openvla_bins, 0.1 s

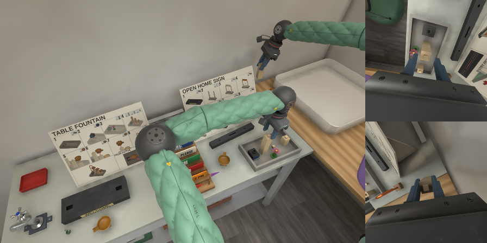R 433 -308 1152, -27 66 70, -9 -74 66, 27. L 386 48 921, 8 65 75, -36 -69 63, 42. Camera 924, -8 -66 -75

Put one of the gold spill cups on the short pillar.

129 129 113 127 118 117 41 114 131 122 128 128 129 98
